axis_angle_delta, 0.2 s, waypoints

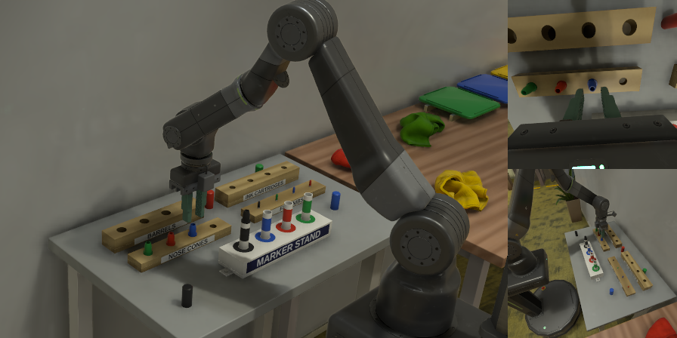R 595 82 78, 0 0 -100, 1 -100 0, 28. Base. Camera -517 1135 960, 60 -67 -44, -72 -69 8

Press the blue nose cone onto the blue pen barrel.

position: 0.0 0.0 -0.3; rotation: 0.07 -0.23 -0.97 0.5
base: 0.0 0.0 0.0
